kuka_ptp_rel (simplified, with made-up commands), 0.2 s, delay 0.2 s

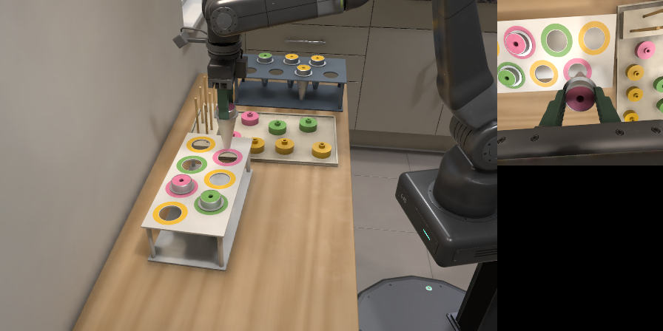R joints 5 34 65 0 80 12, 604 -112 223, 0 0 -100, -29 -96 0, 40. Torso joints 451. Base. Camera 695 778 737, -12 -79 -60, -99 16 -1

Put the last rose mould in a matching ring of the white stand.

GRIP(30.0)
